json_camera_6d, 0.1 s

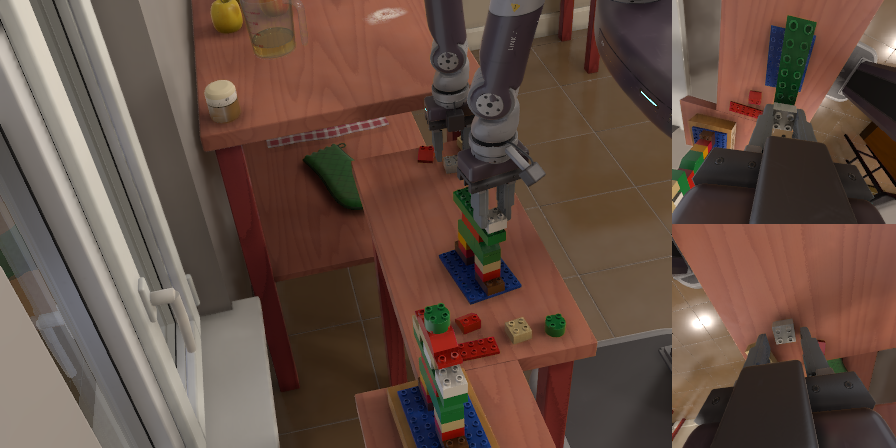R 232 -146 1582, 12 75 65, -99 16 0, 45. L 244 -16 1240, 12 75 65, 94 -30 17, 30. Base. Camera 1759, -12 -75 -65
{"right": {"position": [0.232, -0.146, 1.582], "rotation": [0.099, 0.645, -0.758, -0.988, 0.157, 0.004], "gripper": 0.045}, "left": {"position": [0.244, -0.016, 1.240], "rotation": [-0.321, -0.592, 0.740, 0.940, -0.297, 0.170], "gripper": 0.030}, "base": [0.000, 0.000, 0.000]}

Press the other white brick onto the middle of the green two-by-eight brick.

{"right": {"position": [0.233, -0.136, 1.591], "rotation": [0.099, 0.645, -0.758, -0.988, 0.156, 0.003], "gripper": 0.045}, "left": {"position": [0.244, -0.014, 1.243], "rotation": [-0.321, -0.592, 0.739, 0.940, -0.297, 0.170], "gripper": 0.000}, "base": [0.000, 0.000, 0.000]}
